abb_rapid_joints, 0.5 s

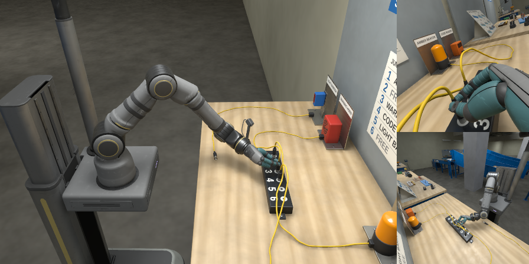R joints -13 39 5 105 71 -59 36, 619 15 71, 91 0 -42, 3 -100 5, 0, tips 15 31 104, 14 45 105, 5 38 53. Torso joints 524. Base. Camera 416 -850 773, -6 83 -55, 100 4 -4
MoveAbsJ [-12.9,39.2,5.2,105.5,70.5,-58.6,35.6], vmax, fine, tool0;
g_MoveTo 0.0;
Set_thumb [14.6,30.5,103.9];
Set_index [13.9,44.8,104.7];
Set_middle [5.3,37.6,52.9];
Set_torso [523.6];
Set_base [0.0,0.0,0.0];

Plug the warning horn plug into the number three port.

MoveAbsJ [-12.8,38.7,5.3,105.6,70.8,-58.5,35.2], vmax, fine, tool0;
g_MoveTo 0.5;
Set_thumb [14.2,32.3,103.0];
Set_index [13.8,42.8,103.7];
Set_middle [5.3,37.6,53.9];
Set_base [-0.2,-0.1,0.0];
